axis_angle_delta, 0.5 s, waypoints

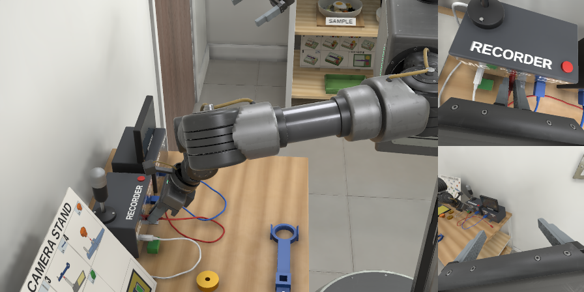R 476 -347 313, 73 57 -38, 66 -74 15, 110. L 611 220 49, 56 5 -83, 8 -100 0, 11. Camera 240 1254 1042, 16 -79 -59, -98 -18 -2

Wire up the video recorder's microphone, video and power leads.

right position: -0.1 0.0 0.1; rotation: -0.08 -0.27 -0.96 0.2
left position: -0.2 0.0 0.1; rotation: -0.67 -0.14 -0.73 0.4; gripper: 4.1
